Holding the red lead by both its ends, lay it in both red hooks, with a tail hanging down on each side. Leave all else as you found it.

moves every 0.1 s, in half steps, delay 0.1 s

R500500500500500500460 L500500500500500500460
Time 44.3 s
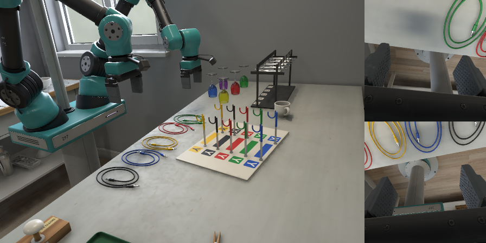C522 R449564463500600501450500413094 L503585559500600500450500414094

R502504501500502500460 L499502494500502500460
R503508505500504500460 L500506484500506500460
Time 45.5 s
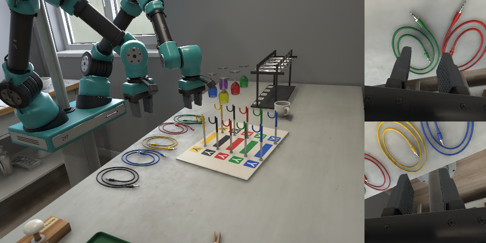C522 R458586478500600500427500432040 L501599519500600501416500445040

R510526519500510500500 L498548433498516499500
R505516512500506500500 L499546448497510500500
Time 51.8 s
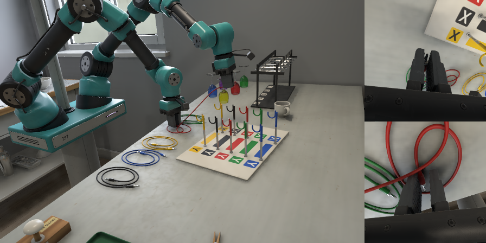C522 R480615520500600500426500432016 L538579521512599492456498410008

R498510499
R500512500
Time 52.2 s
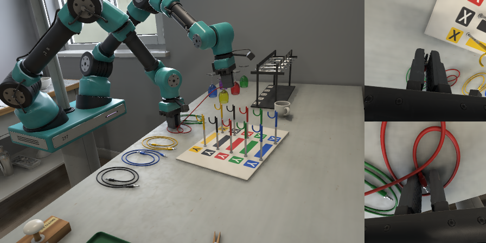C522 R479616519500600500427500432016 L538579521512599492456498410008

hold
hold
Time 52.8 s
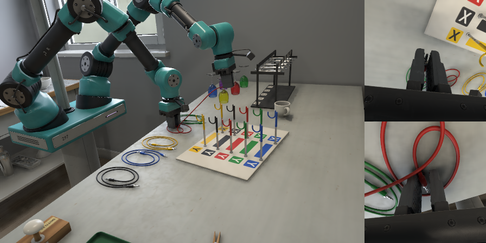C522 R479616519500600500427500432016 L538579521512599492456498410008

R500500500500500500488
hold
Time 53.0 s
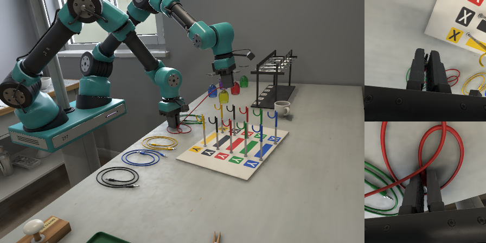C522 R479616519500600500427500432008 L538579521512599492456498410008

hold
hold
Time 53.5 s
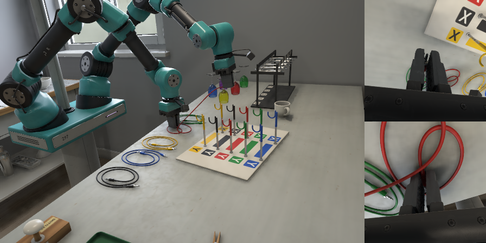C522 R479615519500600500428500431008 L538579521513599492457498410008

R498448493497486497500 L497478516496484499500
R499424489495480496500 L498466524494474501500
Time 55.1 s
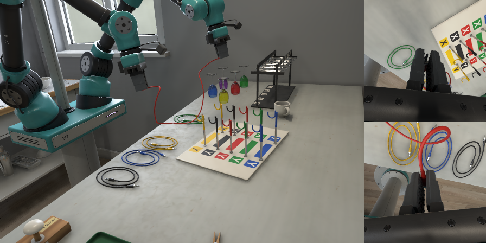C522 R458560468518598489498489401008 L536552541520597488528483405008

R471474432494480498500 L499480514496486499500
R481482456496488499500 L500488510497490500500
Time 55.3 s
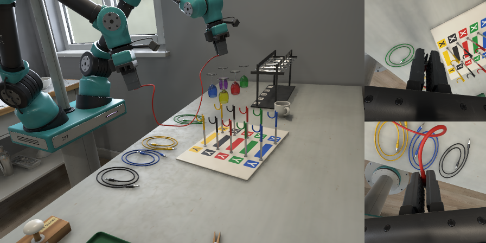C522 R454557460520597488507487401008 L535550542521597487533481407008

R492490478498494499500 L499494504500494500500
R496498492
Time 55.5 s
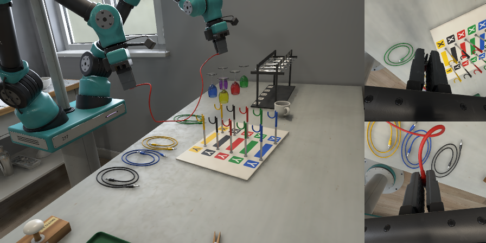C522 R453556458521597488509486401008 L535549543521597488535481408008

hold
hold
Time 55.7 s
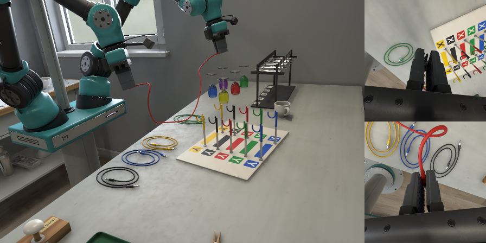C522 R453556457521597488509486401008 L535549543521597488535481408008

hold
hold
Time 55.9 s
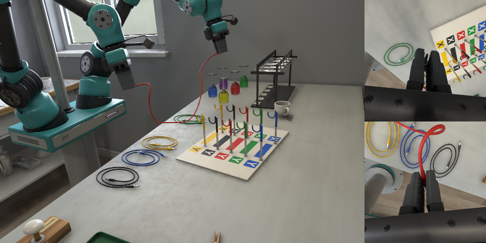C522 R453556458521597488509486401008 L535549543521597488535481408008

hold
hold
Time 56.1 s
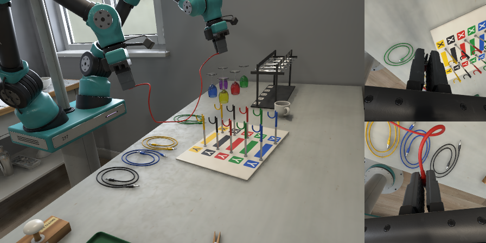C522 R453556458521597488509486401008 L535549543521597488535481408008

hold
hold
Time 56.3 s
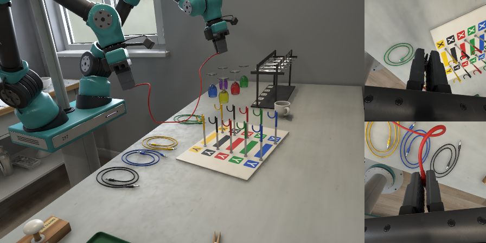C522 R453556458521597488509486401008 L535549543521597488535481408008

hold
hold
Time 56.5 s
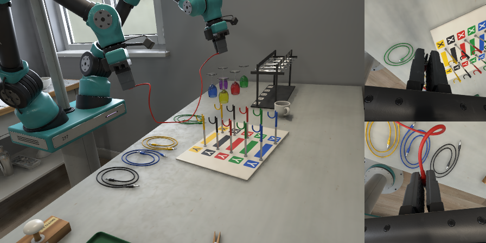C522 R453556458521597488509486401008 L535549543521597488535481408008

hold
hold
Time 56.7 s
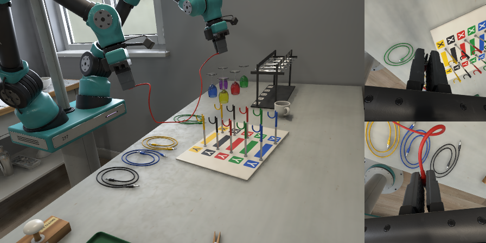C522 R453556458521597488509486401008 L535549543521597488535481408008

hold
R496500492499498502500 L504502501499498502500
R489500478499494502500 L507504501497496500500
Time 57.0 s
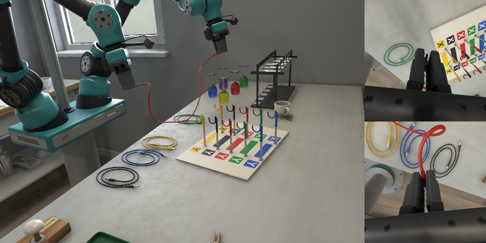C522 R453556457521597488510486402008 L536549543521597488536481409008

R480500458497488503500 L513506500496492499500
R473500442497482503500 L517506498496488499500
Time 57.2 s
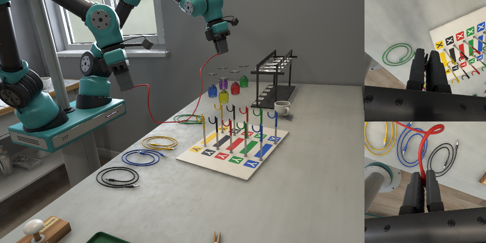C522 R451556453520597488514485402008 L537550543521597487538479410008

R467500424496478505500 L523510498494486501500
R460500410495476506500 L527510499493484499500
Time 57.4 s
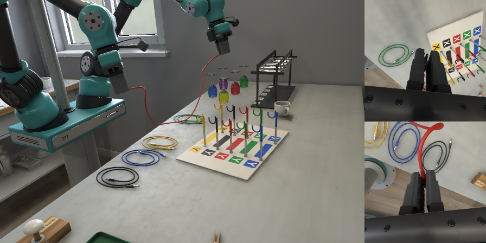C522 R447556445520597489523484404008 L539551543522597486543478413008

R457502408495474506500 L527512499490482500500
R456502405495472506500 L527512499490482500500
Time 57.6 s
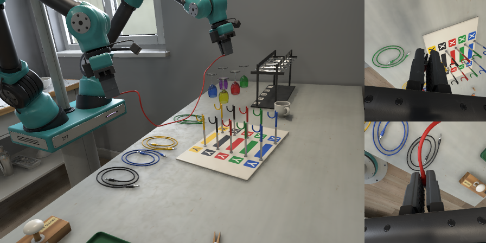C522 R443556435519598489533483407008 L542552543523596484549474417008

R458502403496472507500 L527512499493482499500
R461502406496474507500 L528512497493482499500
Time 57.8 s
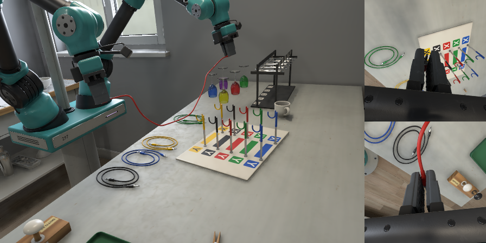C522 R438556424517598490543483411008 L545553542524596483554472421008

R475506410495474506500 L533514494492484501500
R496510417496476505500 L539518488492484501500
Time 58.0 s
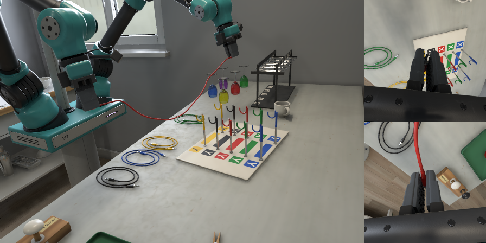C522 R435556414516598490552483416008 L549555542525595481559470425008

R523516421496478505500 L549522478493484499500
R544520427496480505500 L555522470494486498500
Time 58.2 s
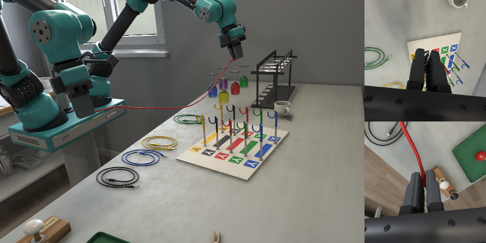C522 R437558405516598491559483421008 L554557539526594480564468430008

R561524431496480505500 L561526467494488498500
R567526434496480505500 L562526465493488499500
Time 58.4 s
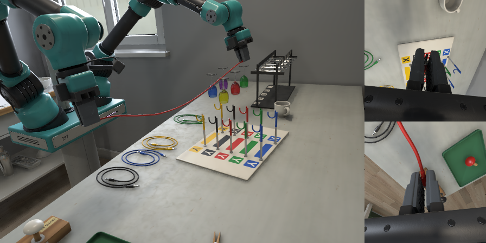C522 R443560398515599491565484426008 L560559536528594480567466434008

R575528434496482505500 L564530462494488501500
R572526437496482505500 L562528463496488499500
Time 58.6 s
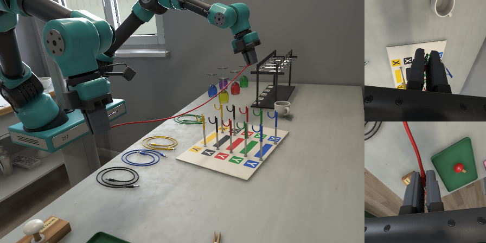C522 R451563391513599491571484431008 L567563532528594479570465438008

R565522442496484502500 L556524466496488499500
R554518453496486502500 L547520474496490499500
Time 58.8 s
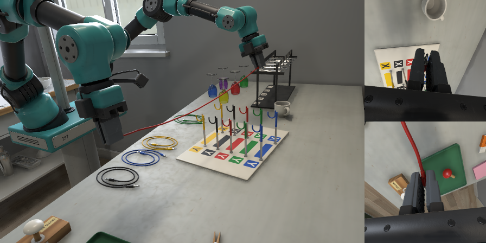C522 R459566384513599491575484436008 L574565528529593479573464442008

R537512468499490502500 L532514483496494499500
R525510479499494502500 L520510488
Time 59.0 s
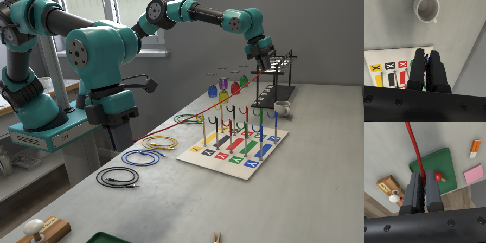C522 R463567380512599491578485440008 L577567526530593478574463444008

R509504489 L509502495498498499500
hold
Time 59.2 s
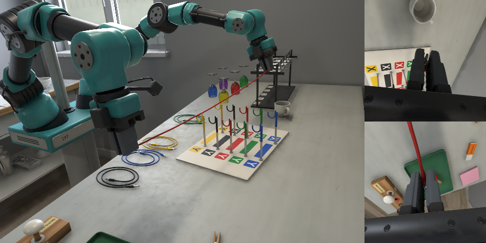C522 R465568379512599490579485440008 L578568525530593478574463445008

R500498500
hold
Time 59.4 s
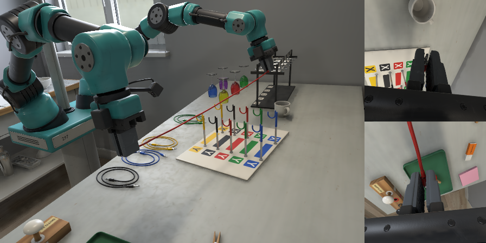C522 R465568379512599490579484440008 L579568525530593477575462445008

hold
hold
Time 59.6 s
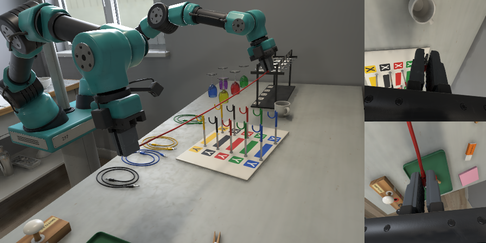C522 R465568379512599490579484440008 L579568525530593477574462445008

hold
hold
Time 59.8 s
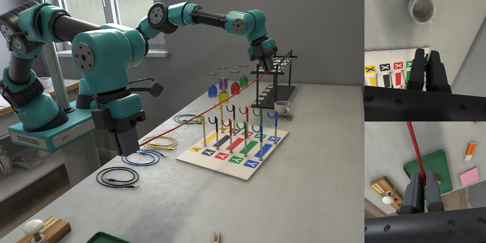C522 R465568379512599490579484440008 L579568525530593477574462445008

hold
hold
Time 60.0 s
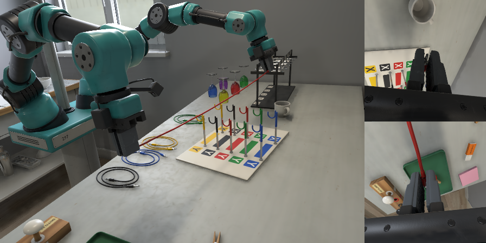C522 R465568379512599490579484440008 L579568525530593477574462445008

hold
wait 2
R500510497 L499508502
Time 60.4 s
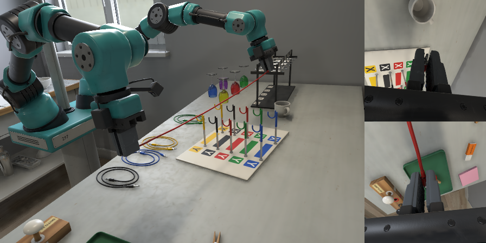C522 R465568379512599490579484440008 L579568525530593477574462445008

R499520494 L496520502
R499536494 L496536502
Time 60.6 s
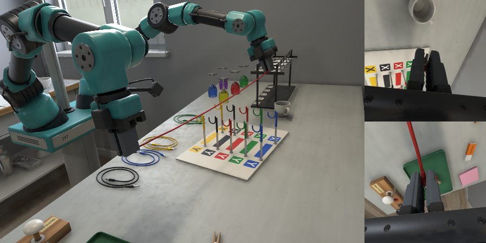C522 R465569379512599490579484440008 L578569525530593477574462445008

R499546494 L496546502
R501556496 L497554503
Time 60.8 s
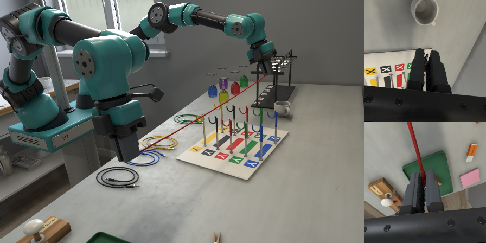C522 R465573378512599490579484440008 L578573525530593477575462445008

R498556499 L499556502
R498556499 L500556500
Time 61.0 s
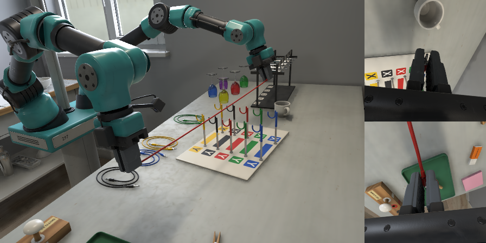C522 R465578378512599490579485440008 L578578525530593477575462445008

R498554499 L500554500
R502552501504500498500 L498550499502500501500
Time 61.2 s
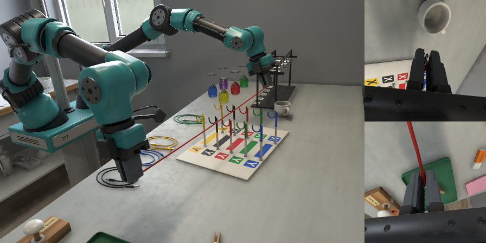C522 R465586378512599490579485440008 L578585525530593477574462445008

R505544507509502495500 L495546496
R507532514519506490500 L492534491502500504500
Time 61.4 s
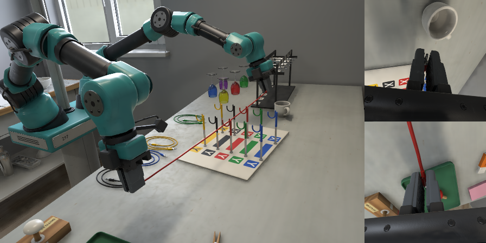C522 R465591378513599493578485440008 L577591525530593478575463445008

R513520521525508485500 L490522484505500507500
R515514523531508481500 L487518479506500508500
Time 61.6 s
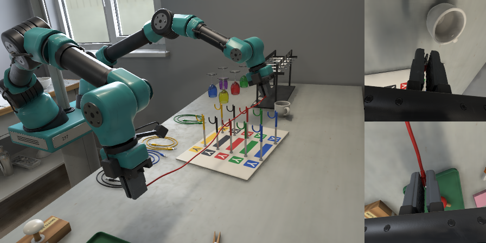C522 R466594380518598500576486436008 L576594524528594479575465445008

R517510524532508480500 L485518480505500507500
R515512523532508483500 L486518483505500507500
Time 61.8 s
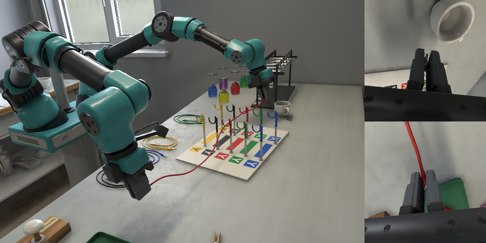C522 R468596382525596511573489432008 L575596522525595481576469444008

R517512524532508483500 L487518481506502508500
R515510523534508481500 L487516479505502507500
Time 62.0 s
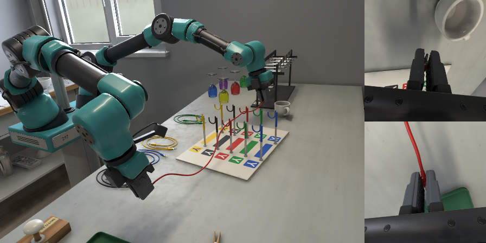C522 R469597384530594518571491430008 L574597520523596482577471443008

R513508521530508483500 L487516481505500507500
R512508517524506486500 L489512485
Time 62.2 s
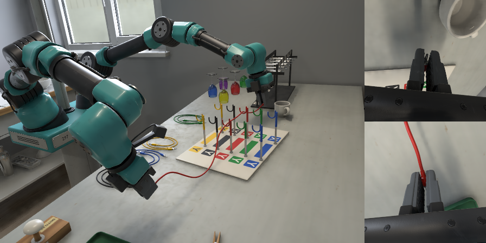C522 R471598387539587531567496426008 L572600518520597485577475442008

R508504512516504490500 L494508492502500504500
L497504497
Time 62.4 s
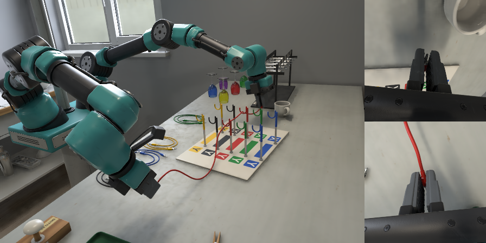C522 R473599389543582536566499425008 L571601516519597486578476442008

hold
R500500500501500498500
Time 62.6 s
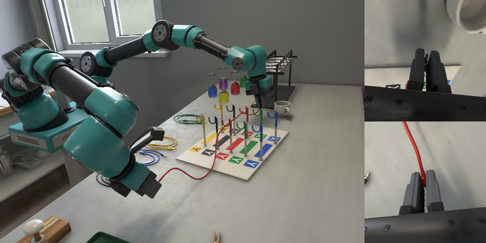C522 R473599390544581538565499424008 L570601516518597486578477442008

hold
hold
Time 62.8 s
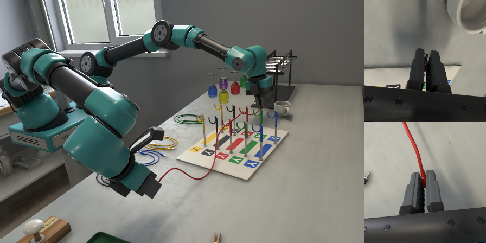C522 R473599389545581538565499424008 L570601516518597486578477442008

hold
R500504500495498503500 L500504500
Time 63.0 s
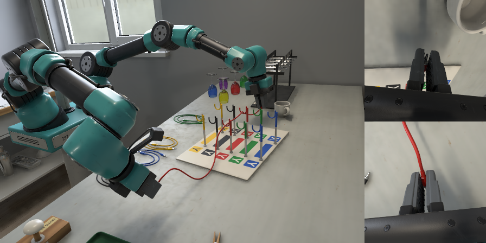C522 R473599390545581538565499424008 L570601516518597486578477442008

R500510500489498507500 L500508500
R500518497481496510500 L500514500
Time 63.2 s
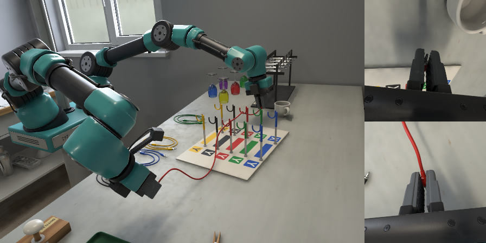C522 R473599389544582537566499425008 L570602516518597486578477442008

R498524496474494512500 L500516500
R500526497472494516500 L500520500
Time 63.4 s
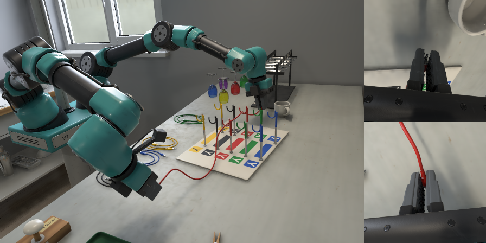C522 R473602389539587531567495426008 L570603516518597486578477442008

R500526497472494516500 L500520500
R501526496472492516500 L500522500
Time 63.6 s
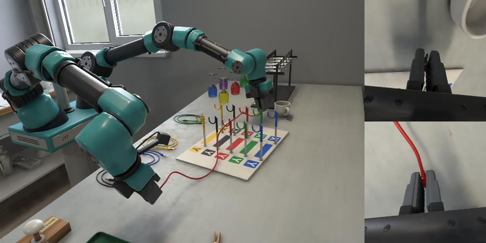C522 R473604389534592522569492428008 L571605516518597486578477442008

R501526496473492514500 L500520500
R501528498478496511500 L500524500
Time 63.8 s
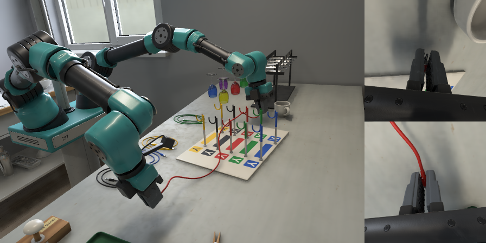C522 R472607388529594516572489431008 L571607516518597486578477442008

R500530497486498507500 L498528499
R498528499492498504500 L498526499
